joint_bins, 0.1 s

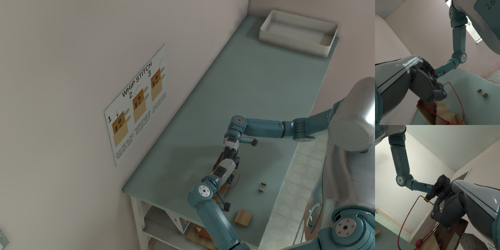R joints 30 25 -22 91 121 -66 -77, 459 -53 170, 2 85 -53, 6 53 85, 0, tips 18 39 106, 20 51 108, 7 45 63. L joints 54 17 -44 84 112 -74 -62, 428 -46 188, -26 -59 -77, 19 75 -64, 8, tips 18 -30 106, 18 -63 108, 6 -44 74. Torso joints 283. Base. Camera 351 828 1339, 19 -66 -72, -96 -27 0

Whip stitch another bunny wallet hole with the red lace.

128 128 128 128 128 128 128 0 128 128 128 128 128 128 128 128 128 121 125 133 122 136 127 117 15 128 127 128 129 129 128 128 128 128 128 128 128 128
